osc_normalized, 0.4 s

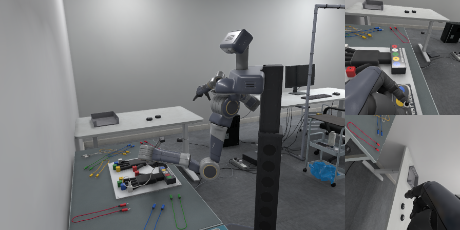R 351 -446 1092, 20 -61 -76, 95 31 0, 72, tips 15 -12 123, 15 106 124, 6 43 74, -10 40 66, -21 39 60. L 410 167 848, -43 -51 -74, -76 65 0, 0, tips 13 -35 125, 16 -56 127, 6 -45 63, -10 -43 56, -22 -42 51. Base. Camera -86 1321 1451, 34 -90 -25, -94 -35 -4

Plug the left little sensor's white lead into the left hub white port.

[0.000, 0.000, 0.000, 0.000, 0.000, 0.000, -0.49, 0.000, 0.000, 0.000, 0.000, 0.000, 0.000, 0.000, 0.000, 0.000, 0.000, 0.000, 0.000, 0.000, 0.000, 0.000, 0.011, -0.004, -0.021, 0.047, 0.034, -0.001, 1.00, 0.000, 0.000, 0.000, 0.000, 0.000, 0.000, 0.000, 0.000, 0.000, 0.000, 0.000, 0.000, 0.000, 0.000, 0.000, 0.000, 0.000, 0.000]
